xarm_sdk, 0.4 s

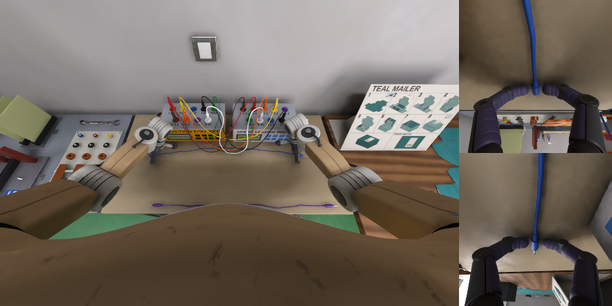R 404 -333 0, -8 -38 -92, 98 -20 0, 20, tips 0 -18 130, 0 18 130. L 405 373 1, -5 49 -87, -99 -11 0, 20, tips 0 18 130, 0 -18 130. Base. Head 0 63. Camera 78 0 671, 45 0 -89, 0 -100 0
right.set_servo_cartesian([404.4, -333.3, -0.1, -179.8, 23.1, 78.7])
right.set_gripper_position(133)
right.move_thumb(0.0, -18.3, 129.7)
right.move_index(0.0, 18.0, 130.1)
left.set_servo_cartesian([404.9, 372.9, 0.7, -179.8, 29.7, -83.8])
left.set_gripper_position(135)
left.move_thumb(0.0, 18.5, 129.8)
left.move_index(0.0, -18.2, 130.4)
base.move(0.0, 0.0, 0.0)
head.move(0.0, 63.0)

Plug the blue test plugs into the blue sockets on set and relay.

right.set_servo_cartesian([404.5, -333.2, -1.5, -179.8, 23.1, 78.7])
right.set_gripper_position(72)
right.move_thumb(0.0, -14.3, 129.7)
right.move_index(0.0, 12.6, 130.5)
left.set_servo_cartesian([405.0, 372.9, -0.8, -179.8, 29.7, -83.9])
left.set_gripper_position(70)
left.move_thumb(0.0, 14.5, 129.8)
left.move_index(0.0, -11.8, 130.3)
base.move(0.2, 0.0, 0.0)
head.move(-0.2, 62.8)
